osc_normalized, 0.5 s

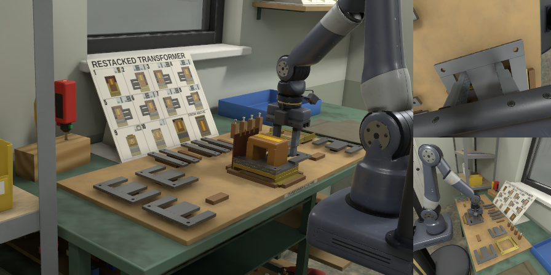R 369 -67 942, 0 1 -100, -100 -1 0, 44. Base. Camera -356 1169 1375, 60 -75 -28, -77 -64 6

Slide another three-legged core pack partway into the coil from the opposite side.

[-0.005, 0.206, 0.002, 0.000, 0.000, 0.000, 0.39, 0.000, 0.000, 0.000]
